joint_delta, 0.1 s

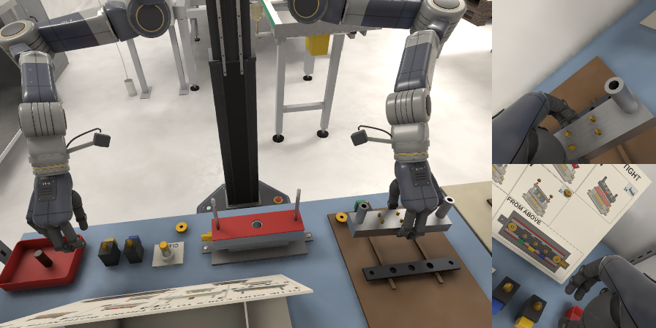R joints 75 82 -99 94 64 -46 27, 530 -369 965, 2 0 -100, 100 0 2, 29, tips 15 25 125, 24 69 126, 6 69 125, -10 40 65, -21 39 59. L joints 59 83 -104 89 56 -45 45, 576 294 941, 2 0 -100, -100 0 -2, 39, tips 13 -19 124, 23 -73 125, 8 -74 125, -11 -43 56, -22 -42 51. Torso joints 630. Base. Camera 920 -44 1483, -72 5 -69, 11 99 -4

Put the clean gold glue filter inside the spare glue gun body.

R446491500544422458619501t500499500i500500500m500500500r500500500l500500500 L501502501503501499500485t509451478i498527491m497524490r500500500l500500500 B500500500
